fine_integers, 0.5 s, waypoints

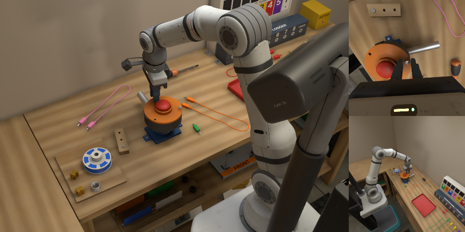R 562 74 974, 0 0 -100, 98 -21 0, 20. Base. Camera -334 593 1920, 59 -39 -71, -53 -84 2
56202,7434,97352,-24469,-19700,4,1956,0,0,0

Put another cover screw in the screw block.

56180,7457,97156,-24524,-19712,-15,0,11,-5,3
